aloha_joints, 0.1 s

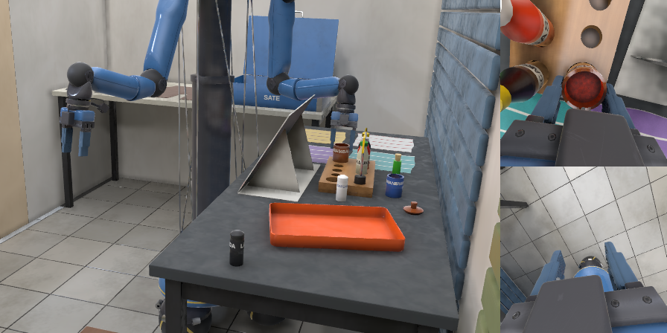R joints 56 16 91 0 -97 0, 356 -618 133, 10 -14 -99, -82 -57 0, 60. L joints 24 -8 110 13 -95 -59, 405 305 86, 20 -16 -97, -61 -80 1, 57. Torso joints 771. Base. Camera 1957 -800 568, -86 41 -29, 42 91 4
[0.419, -0.134, 1.918, 0.230, -1.661, -1.034, 0.61, 0.972, 0.277, 1.587, 0.003, -1.693, -0.003, 0.64, 0.771, 0.000, 0.000, 0.000]

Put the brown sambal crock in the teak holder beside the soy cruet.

[0.420, -0.136, 1.909, 0.230, -1.649, -1.036, 0.55, 0.972, 0.277, 1.587, 0.003, -1.692, -0.003, 0.64, 0.771, 0.000, 0.000, 0.000]
